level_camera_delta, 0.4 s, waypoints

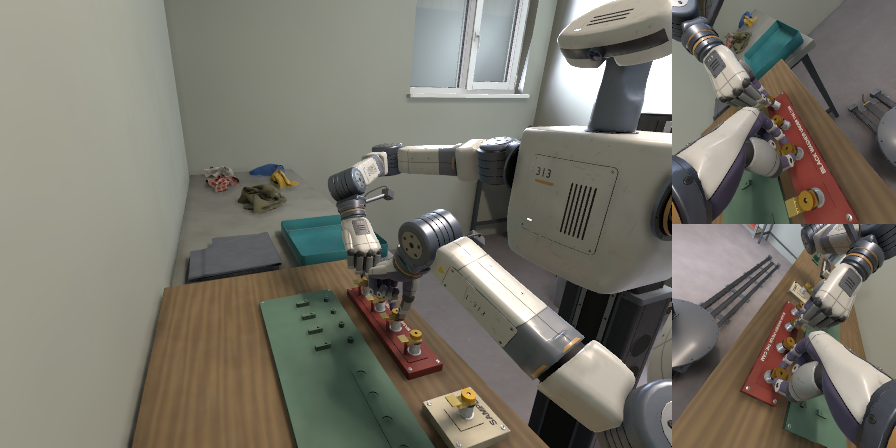R 73 393 709, 0 100 1, 31 1 -95, 5, tips 15 32 124, 16 62 125, 6 44 73, -10 40 65, -21 39 58. L 122 392 577, 0 100 -1, 31 -1 -95, 5, tips 16 -33 124, 15 -63 125, 6 -44 73, -10 -40 65, -21 -39 59. Base. Camera 457, 0 35 94, 100 0 0

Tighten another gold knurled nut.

R501500500499584501495t502508498i501493498m500500496r500500496l501501496 L500499500500585499495t500491498i501508498m500500495r500500495l501500497
